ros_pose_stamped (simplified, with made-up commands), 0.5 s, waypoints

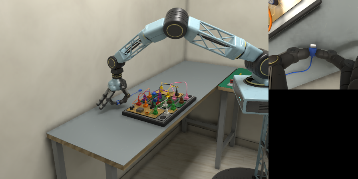R 860 -72 31, 1 0 -100, 84 54 1, 12, tips 0 -20 158, 30 121 161, 0 15 160, -30 122 160. Base. Camera 443 1474 739, 18 -92 -36, -98 -19 -3
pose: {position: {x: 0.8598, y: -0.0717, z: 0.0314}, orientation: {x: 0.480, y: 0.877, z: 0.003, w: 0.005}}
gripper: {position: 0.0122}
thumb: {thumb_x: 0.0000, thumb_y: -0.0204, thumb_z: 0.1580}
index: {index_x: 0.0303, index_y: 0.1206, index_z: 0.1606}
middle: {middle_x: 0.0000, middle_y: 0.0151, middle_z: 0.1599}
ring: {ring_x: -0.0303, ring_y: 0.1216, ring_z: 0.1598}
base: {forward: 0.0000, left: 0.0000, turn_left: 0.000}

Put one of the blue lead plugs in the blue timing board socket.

pose: {position: {x: 0.8505, y: -0.0585, z: 0.1232}, orientation: {x: 0.589, y: 0.808, z: 0.002, w: 0.002}}
gripper: {position: 0.0000}
thumb: {thumb_x: 0.0000, thumb_y: -0.0172, thumb_z: 0.1566}
index: {index_x: 0.0303, index_y: 0.1248, index_z: 0.1566}
middle: {middle_x: 0.0000, middle_y: 0.0103, middle_z: 0.1575}
ring: {ring_x: -0.0303, ring_y: 0.1253, ring_z: 0.1561}
